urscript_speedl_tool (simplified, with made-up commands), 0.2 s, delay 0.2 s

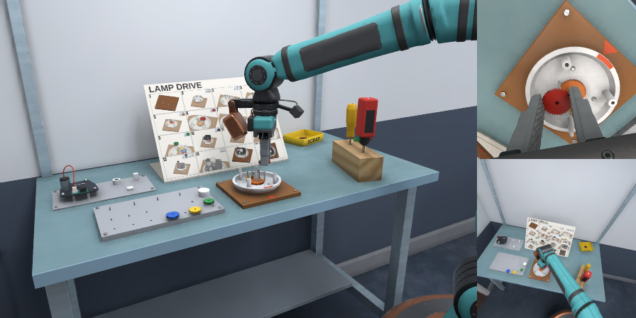R 64 324 964, 0 100 0, -19 0 -98, 28. Base. Camera 410, -1 32 95, 100 3 0

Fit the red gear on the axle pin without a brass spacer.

speedl(in_tool([0.001, 0.015, 0.026, 0.00, 0.00, 0.00]), a=5)
rq_move(254)
set_base([0.000, 0.000, 0.00])
